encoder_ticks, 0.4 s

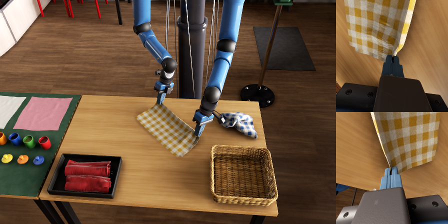R joints -39 -19 105 -20 -83 -9, 319 -120 45, 26 -22 -94, 72 -61 35, 3. L joints -9 4 83 11 -70 -124, 513 109 45, 26 -22 -94, -72 60 -35, 3. Torso joints 784. Base. Camera 1449 165 1156, -68 -15 -72, -18 98 -3
1605,1832,3243,1821,1108,1949,3,1951,2095,2990,2176,1253,639,3,784,0,0,2048

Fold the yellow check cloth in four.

1582,1834,3220,1848,1114,1972,2,1960,2086,2977,2165,1247,632,2,784,0,0,2048
